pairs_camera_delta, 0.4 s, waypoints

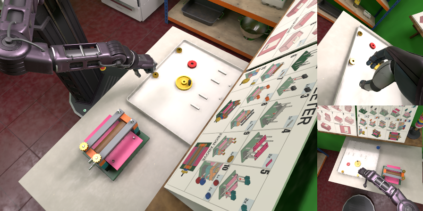R -53 -131 856, 4 48 88, 85 -48 23, 38, tips 12 14 104, 20 65 106, 5 65 105, -9 34 55, -18 32 49. Base. Camera 802, -4 -48 -88

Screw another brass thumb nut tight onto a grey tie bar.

position x=+34 y=-33 z=+49 rotation rx=-0.7 ry=-8.3 rz=-15.4 grip=+1 thumb thumb_x=-1 thumb_y=-1 thumb_z=+0 index index_x=+0 index_y=+0 index_z=+0 middle middle_x=+0 middle_y=+0 middle_z=+0 little little_x=+0 little_y=+0 little_z=-1 | base forward=+0 left=+0 turn_left=+0.0
